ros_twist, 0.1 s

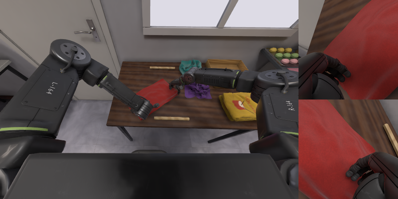R 559 -183 790, -15 -12 -98, 76 62 -19, 59, tips 12 4 104, 17 75 105, 4 76 105, -10 75 102, -23 77 91. L 375 52 792, -14 -11 -98, -80 -57 18, 59, tips 13 -4 105, 18 -75 105, 3 -76 105, -11 -75 102, -23 -75 92. Base. Head 0 58. Camera 124 -1 1368, 53 0 -85, 0 -100 0

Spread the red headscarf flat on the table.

right_twist: {linear: {x: -0.012, y: 0.002, z: 0.062}, angular: {x: 0.07, y: -0.11, z: -0.13}}
right_gripper: {position: 0.060}
right_thumb: {thumb_x: 0.000, thumb_y: 0.000, thumb_z: 0.000}
right_index: {index_x: 0.000, index_y: 0.000, index_z: 0.000}
right_middle: {middle_x: -0.007, middle_y: -0.011, middle_z: 0.001}
right_ring: {ring_x: 0.000, ring_y: 0.000, ring_z: 0.000}
right_little: {little_x: 0.000, little_y: 0.000, little_z: 0.000}
left_twist: {linear: {x: 0.010, y: 0.006, z: 0.066}, angular: {x: 0.10, y: -0.10, z: -0.24}}
left_gripper: {position: 0.061}
left_thumb: {thumb_x: 0.000, thumb_y: 0.000, thumb_z: 0.000}
left_index: {index_x: 0.000, index_y: 0.000, index_z: 0.000}
left_middle: {middle_x: 0.000, middle_y: 0.000, middle_z: 0.000}
left_ring: {ring_x: 0.000, ring_y: 0.000, ring_z: 0.000}
left_little: {little_x: 0.000, little_y: 0.000, little_z: 0.000}
cmd_vel: {linear: {x: 0.000, y: 0.000}, angular: {z: 0.00}}
head: {pan: 0.00, tilt: 0.00}
